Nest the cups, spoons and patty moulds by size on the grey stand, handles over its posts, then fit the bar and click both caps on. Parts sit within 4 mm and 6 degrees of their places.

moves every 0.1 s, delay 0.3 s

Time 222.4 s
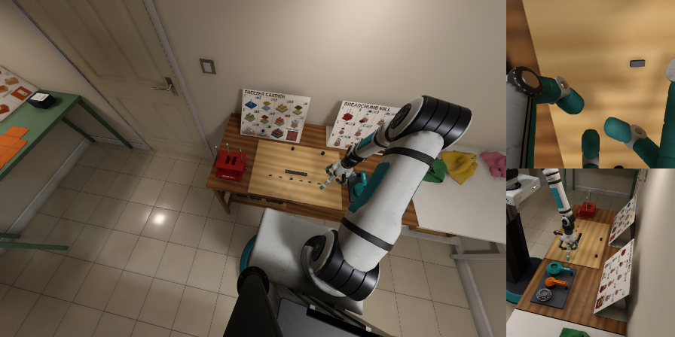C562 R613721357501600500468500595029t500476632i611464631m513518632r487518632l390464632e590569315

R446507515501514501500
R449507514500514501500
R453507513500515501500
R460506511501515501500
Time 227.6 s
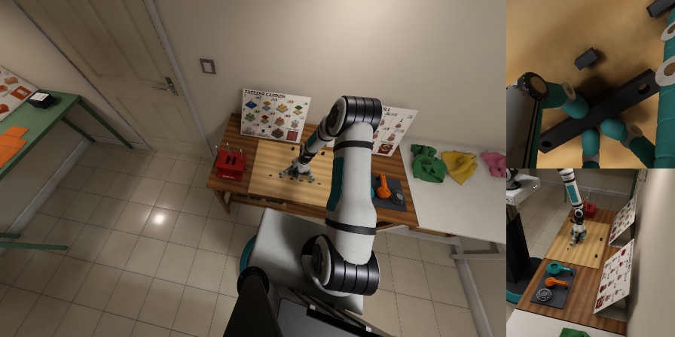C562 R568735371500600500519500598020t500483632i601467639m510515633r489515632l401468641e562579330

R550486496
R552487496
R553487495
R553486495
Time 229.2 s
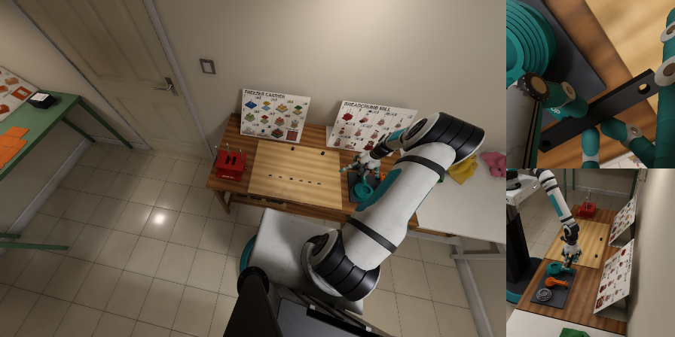C562 R652712364500600500519500598020t500482633i601467639m510515633r489515632l402468641e603577311

R533506497
R521511497
R509513499
R502509499
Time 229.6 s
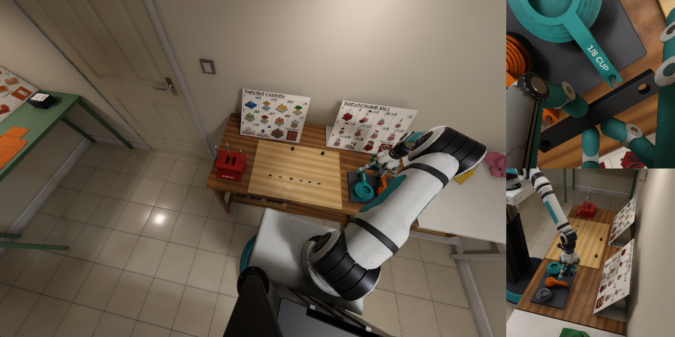C562 R671710363500600500519500598020t500482633i601467639m510515633r489515632l402468641e611585307

R499504499
hold
hold
hold
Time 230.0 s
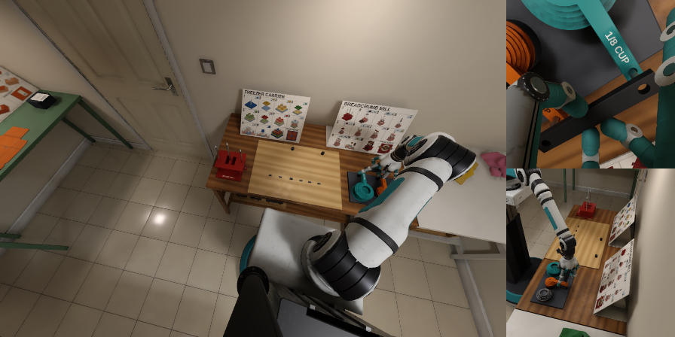C562 R676715362500600500519500598020t500482633i601467639m510515633r489515632l402468641e614592307

Rm500496498r501496497
hold
R497498500
hold
hold
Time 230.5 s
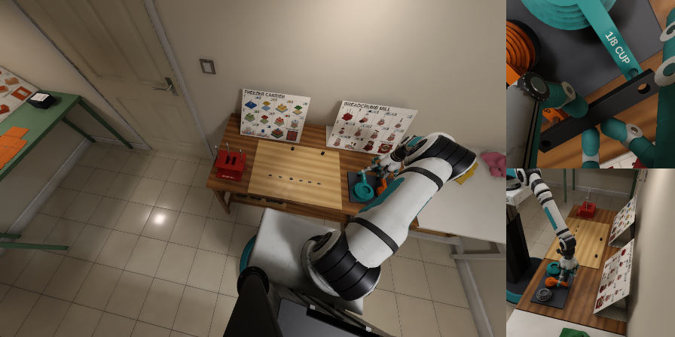C562 R676715362500600500519500598020t500482633i601467639m510515633r489515632l402468641e614592307

hold
R500501500501501500500
R501504500
R501505499501501500500
R500505499
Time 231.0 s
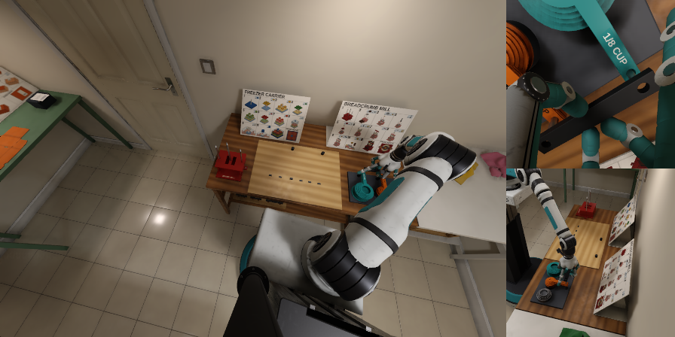C562 R675715362500600500519500598020t500482633i601467639m510515633r490515632l402468641e614592307

R499506499
R499508499
R499508500
R499507499
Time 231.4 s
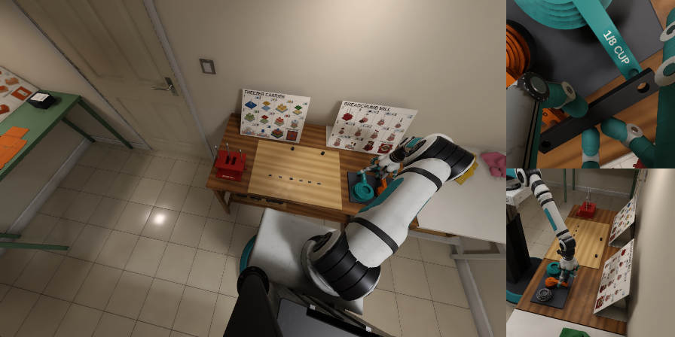C562 R676718363500600501520499598020t500482633i601467639m510515633r490515632l402468641e615593307

R499505499
R499503499
hold
hold
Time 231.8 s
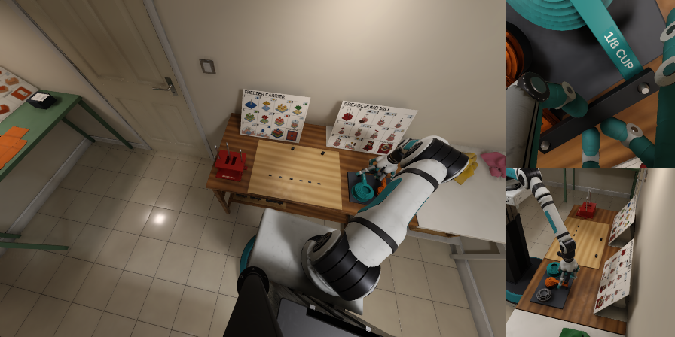C562 R675721363500600501520499598020t500482633i601467639m511515633r490515632l402468641e615596308

hold
Rt500502499i501500500m500498499r500498499l498499499
Rt500501500m500499500r500499500l499500500
Rt500499500m500501500r500501500
Rm501501500r499501500
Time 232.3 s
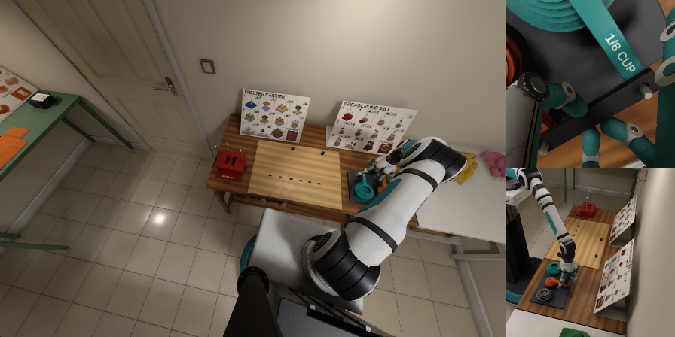C562 R675722363500600501520499598020t500482633i601467639m511515633r490515632l402468641e615597308

Rt500499499
Rt500498500m501501500r499501500
Rt500495500m503503500r497503500
Rt500496500i503499498r498503500l494498496
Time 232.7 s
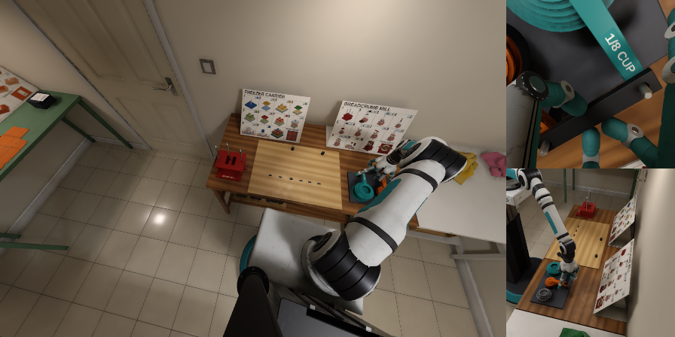C562 R675722363500600501520499598022t500481633i601467639m511516633r489516633l403469642e615597308

Ri507497494l491497493
Ri508497493r499501500l493498495
Ri507497493l490497492
Ri506498495l492497493
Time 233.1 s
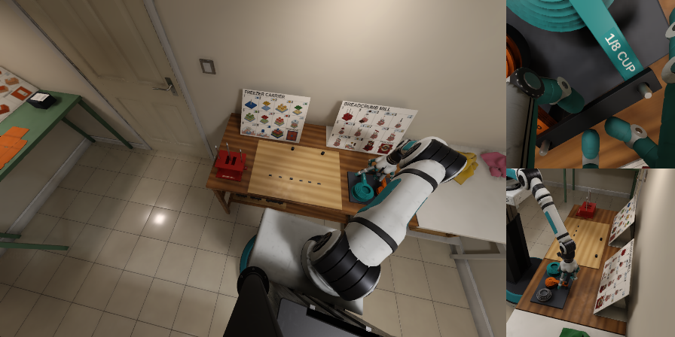C562 R675722363500600501520499598030t500476633i603467638m514518633r487518633l401468641e615597308

R500497499l496498496
R499492499l495498495
R498484500
R496476500
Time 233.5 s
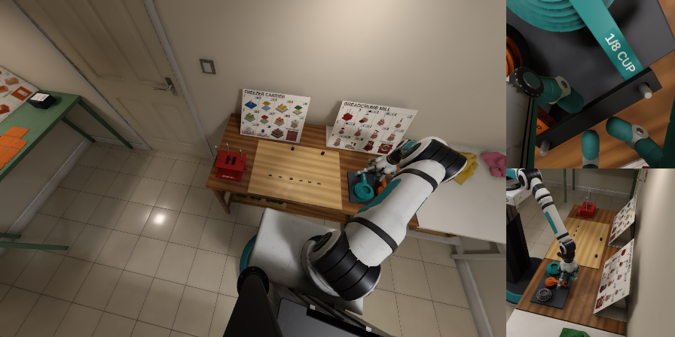C562 R675722363500600501520499598031t500476633i612463630m514519633r486519633l392465633e615597308

R488474504500499500500
R474477511
R462485518500498501500
R454495521499497500500
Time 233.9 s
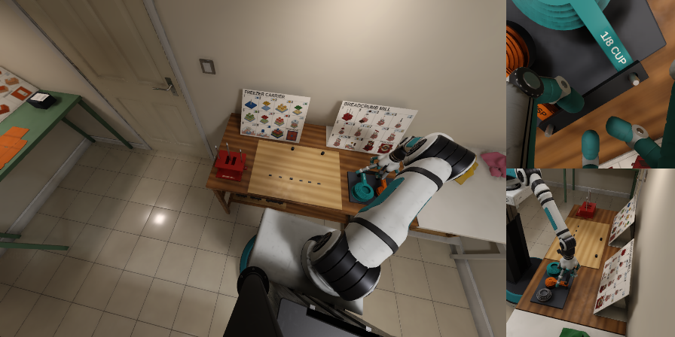C562 R675715363500600501520499598031t500476633i613463629m514519633r486519633l388464630e614592307

R451502522499498500500
R450506523500498500500
R450507523500498501500
R450508522500498501500
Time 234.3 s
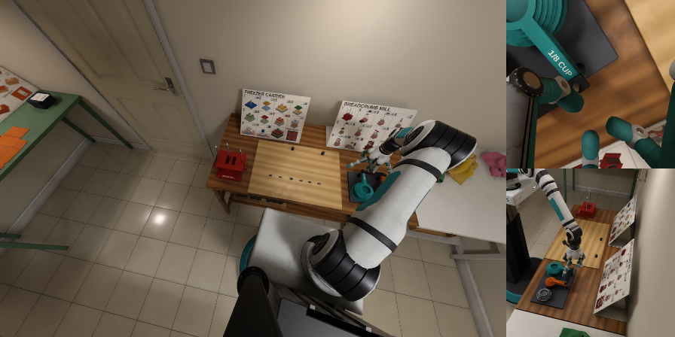C562 R658711371500600501517499599031t500476633i613463629m514519633r486519633l388463629e607583311

R451508522500498500500
R451508522500497500500
R451507522
R451507522501498500500
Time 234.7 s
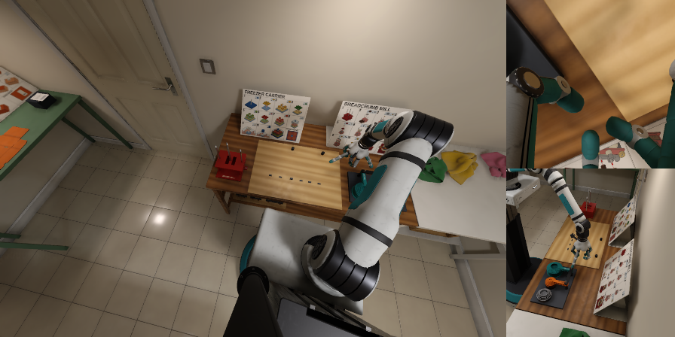C562 R637714382500600500514500599031t500476633i613463629m514519633r486519633l388463629e597582318

R451508522501498500500
R451508522500497501500
R451507523500497501500
R452507523
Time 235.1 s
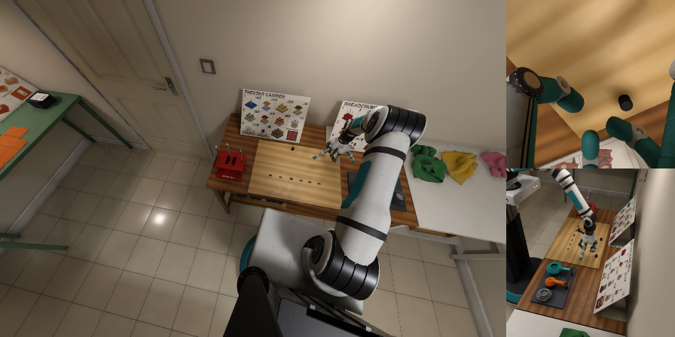C562 R616718392501600501511499599031t500476633i613463629m514519633r486519633l388463629e587583324

R452507522500498500500
R452507522500498500500
R452507522501498500500
R455507520501497501500
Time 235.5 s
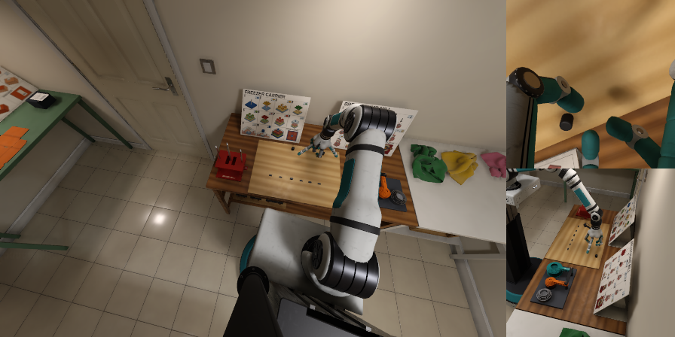C562 R595721402500600500508500600031t500476633i613463629m514519633r486519633l388463629e576587330

R460507518
R468507514500498500500
R477507510500498500500
R486507506
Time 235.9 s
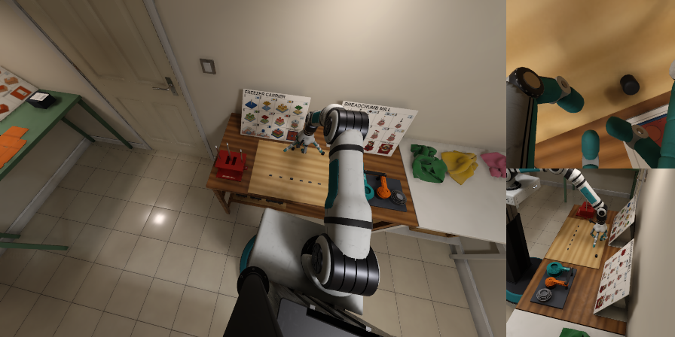C562 R575725412500600500504500600031t500476633i613463629m514519633r486519633l388463629e565594335

R493506502
hold
hold
R501499499
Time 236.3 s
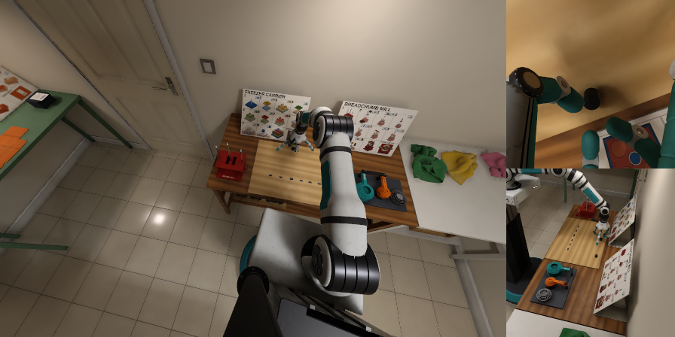C562 R566728416500600500502500600031t500476633i613463629m514519633r486519633l388463629e559601337

hold
R501502498
R502506498500499500500
R502510498
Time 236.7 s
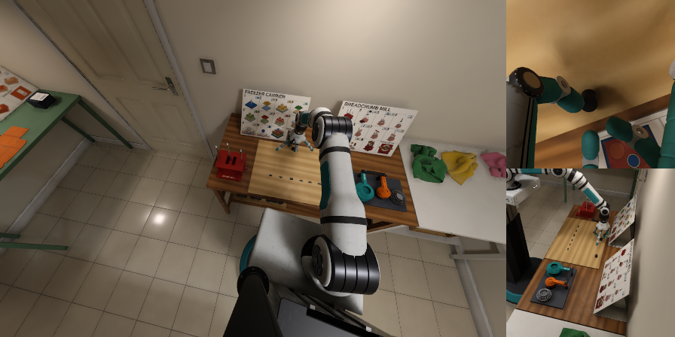C562 R566729416500600500502500600031t500476633i613463629m514519633r486519633l388463629e559602337

R501510498
R501508498
R501507499
R500506499
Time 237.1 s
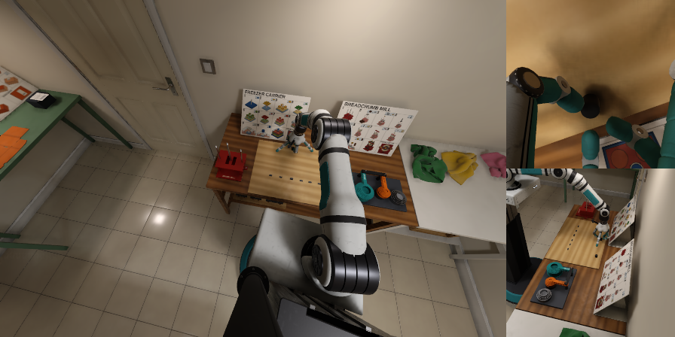C562 R566733416500600500501500600031t500476633i613463629m514519633r486519633l388463629e559604337

R500505498
R500502499
R501500499
hold
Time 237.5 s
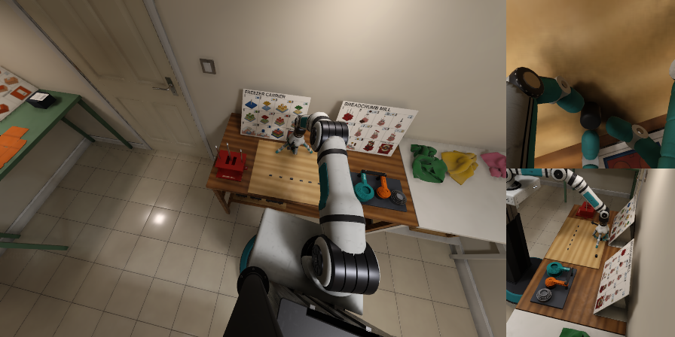C562 R566736416500600500501500600031t500476633i613463629m514519633r486519633l388463629e559607338

hold
hold
hold
R502499498
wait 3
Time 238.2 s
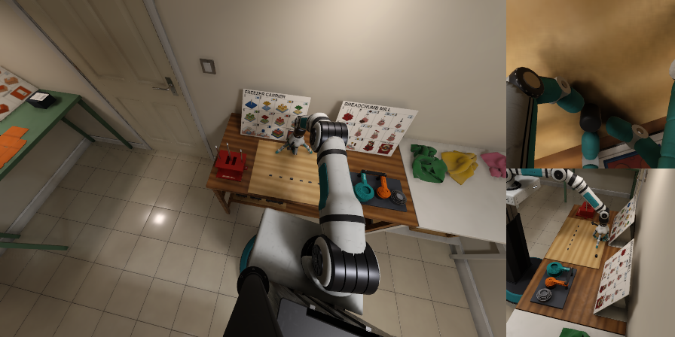C562 R566737416500600500501500600031t500476633i613463629m514519633r486519633l388463629e559608338

Rt500504500m497497500r502497500
Rt500506500m496496500r503496500
Rm496496500r503496500
Rt500505500m497495500r503496500
Rt500505500m497495500r503496500
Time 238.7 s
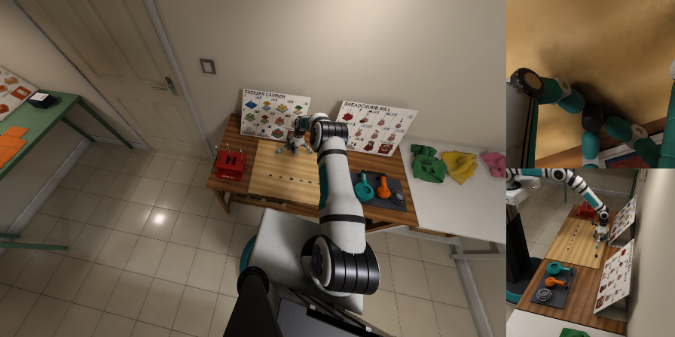C562 R567737416500600500501500600028t500478633i613463629m513517633r487518633l388463629e560608338

Rt500503500m498497500r503496500
Rt500500499m500500499r503496500
Rt500503498m498497498r501499499
Rt500506496i499501501m497495496r502498497l502501502
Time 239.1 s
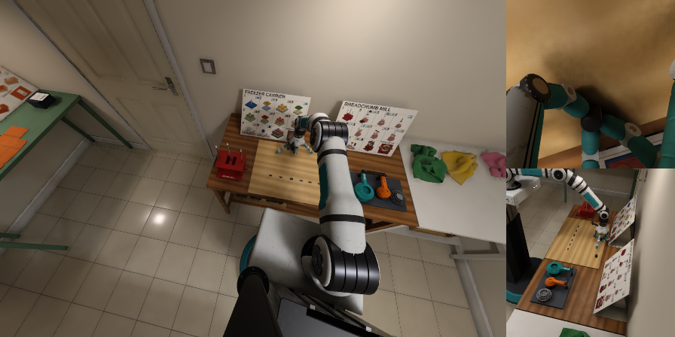C562 R567737416500600500501500600017t500484634i613463629m510514634r490513633l388463629e560608338

Rt500507496i495502505m496494496r502498497l506502505
Ri493502506r502497497
Rl506502505
Ri494502505l506502505
Ri494502505l506502505
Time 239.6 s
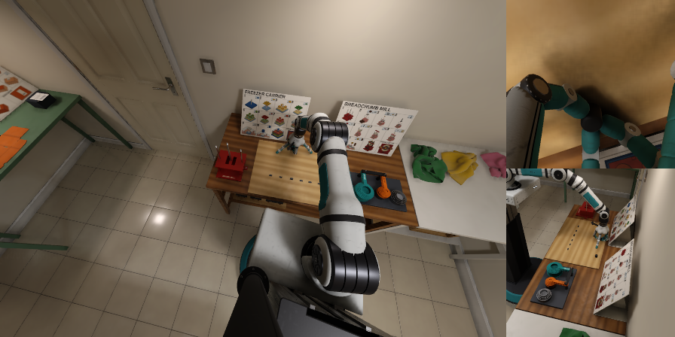C562 R567737416500600500501500600015t500484633i611464631m509513634r491512633l390464631e559608338

Ri494502505l506502504
Ri496501503l506502504
R500496498l507502504
R501493498l507502504
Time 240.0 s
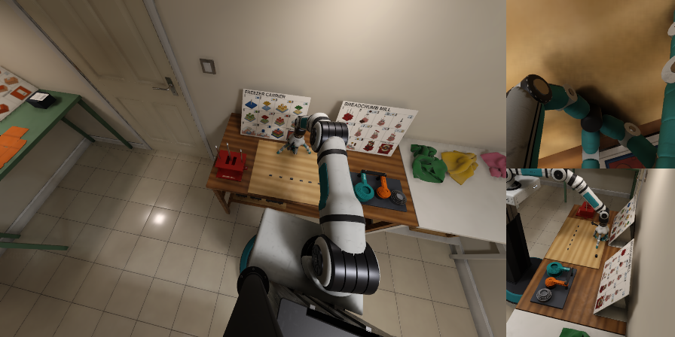C562 R567737416500600500501500600015t500484633i604466637m509513633r491512632l397467637e560608338

R505489497501498500500l507502504
R512485493501496500500l506502503
R521485488500494500500
R530487483500493500500
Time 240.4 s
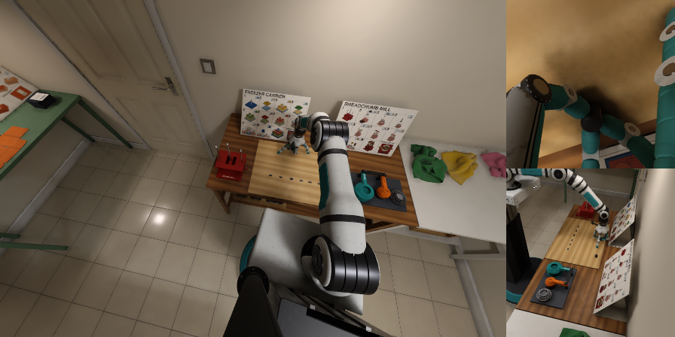C562 R567735415500600500501500600015t500484633i600467640m509513633r491512632l404469642e560607338

R538489479500492500500
R543489477500492500500
R545489475499492500500
R546489475499493500500t500506496m496494496r503496497
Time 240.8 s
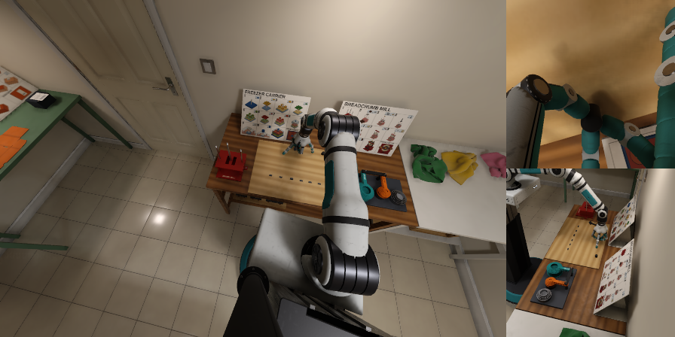C562 R575730411500600500493500600015t500484633i600467640m509513633r491512632l410471645e564598336

R545489475500493500500t500507495m496493495
R545489475500492500500
R545490475500492500500
R546490475499492500500
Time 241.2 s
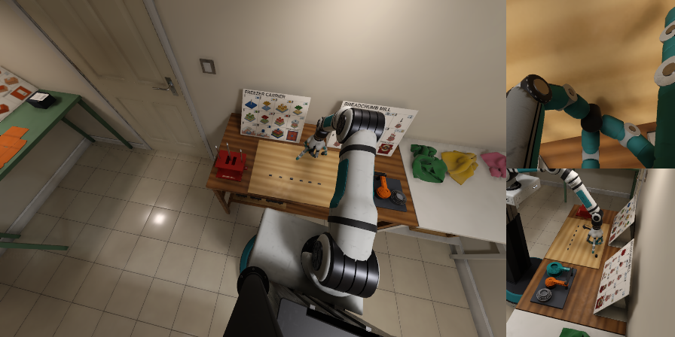C562 R594726401500600500481500598015t500484633i600467640m509513633r491512632l410471645e574590332

R546489476499492500500
R545489475500492499500
R545490475500493499500
R545490476500493500500
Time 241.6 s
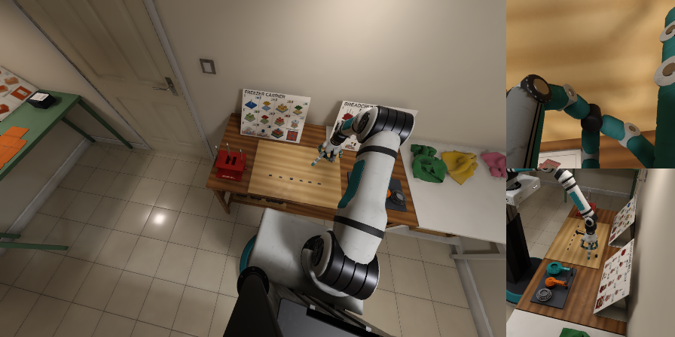C562 R613722391500600500470500595015t500484633i600467640m509513633r491512632l410471645e585585326

R545490475500492500500
R545490475500492500500
R544490476500492499500
R542490477500493499500
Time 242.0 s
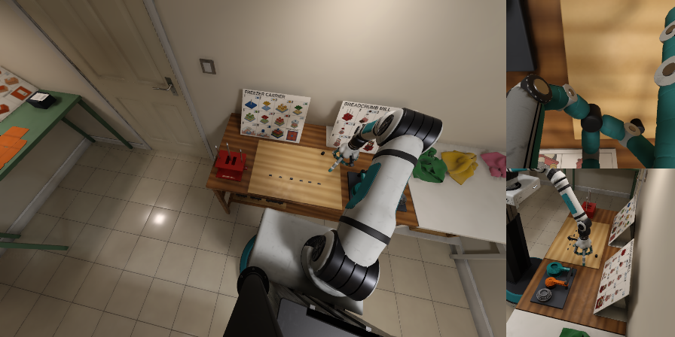C562 R632718381500600500459500591015t500484633i600467640m509513633r491512632l410471645e595582320

R537491479500493500500
R531494483499493500500
R523499488499493499500
R513503492500495499500
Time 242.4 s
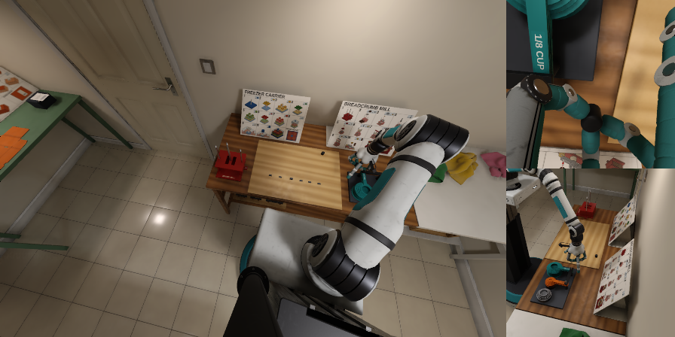C562 R651714371500600500449500586015t500484633i600467640m509513633r491512632l410471645e603581313

R506504495
hold
R500499499
hold
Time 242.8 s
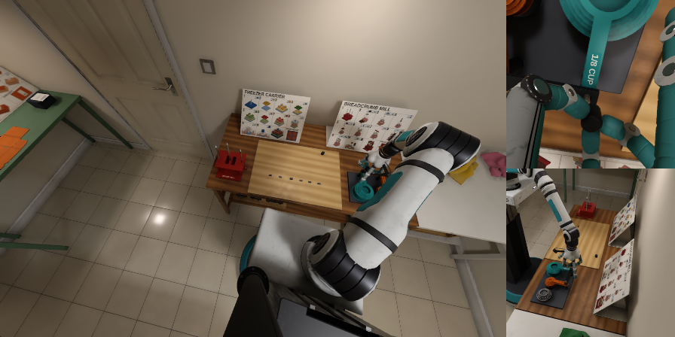C562 R661713365500600500441500580015t500484633i600467640m509513633r491512632l410471645e608583310

hold
R499499499
hold
R498499499
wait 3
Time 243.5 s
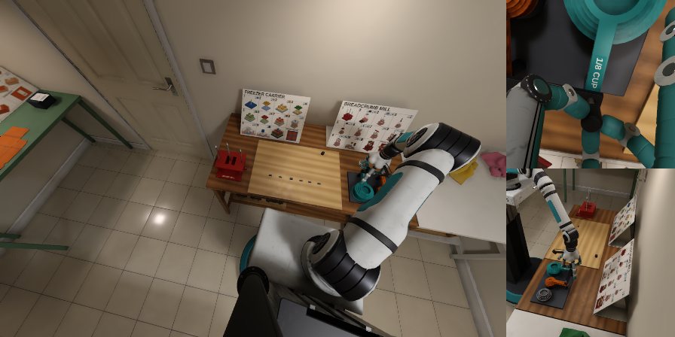C562 R662714365500600500441500580015t500484633i600467640m509513633r491512632l410471645e608584310

R500501500501499502500
R501503500502499504500
R501504499502499503500
R500503499
R499503499
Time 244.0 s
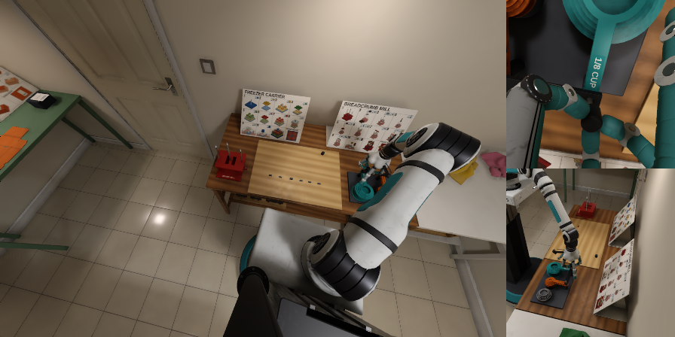C562 R662714365499600501440499580015t500485633i600467640m509513633r491512632l410471645e609584310

R499503499
R500503499t500506496m497493495r503495496
R500502499
Rt500505497m498494496r502497497l501500501
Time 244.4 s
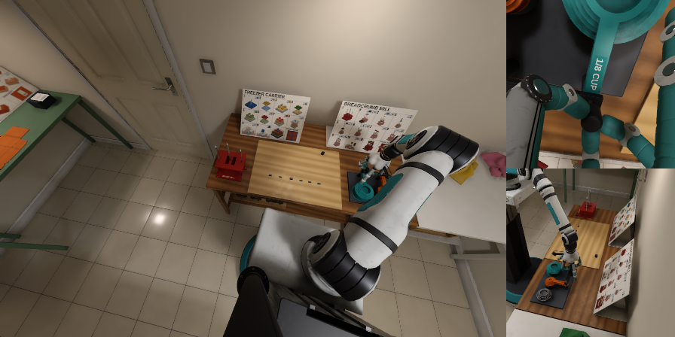C562 R662716365496600502439496579015t500484633i600467640m509513633r491512632l410471645e610586309

Rr501497498
hold
hold
R499502499
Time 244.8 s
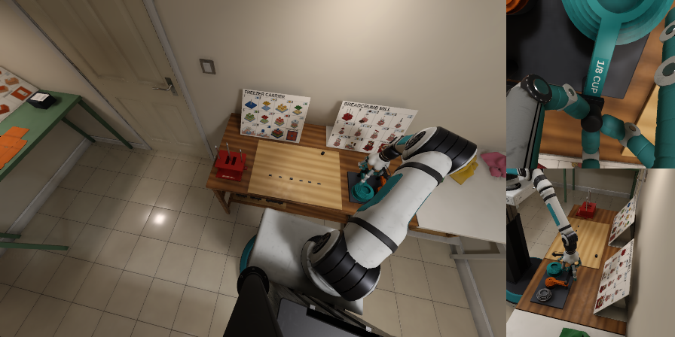C562 R662717365497600502439496579015t500484633i600467640m510513633r492512632l410471645e610587309

R499505499
R499507499
R499507499
R499506499
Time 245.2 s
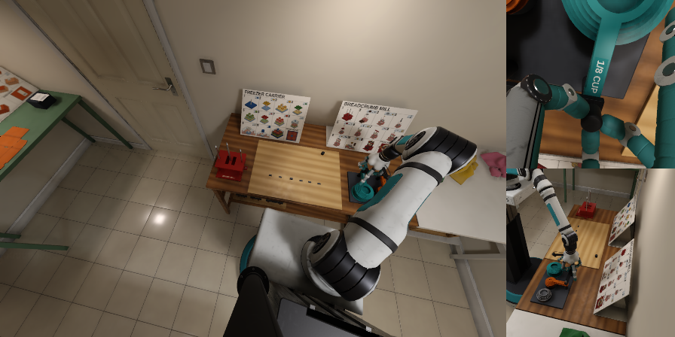C562 R662718365497600502439496579015t500484633i600467640m510513633r491512632l411471646e610587310

R499506499m497494497r502496498l499500499
Rt500506497m496494497
Rt500507496l500500499
R498501498
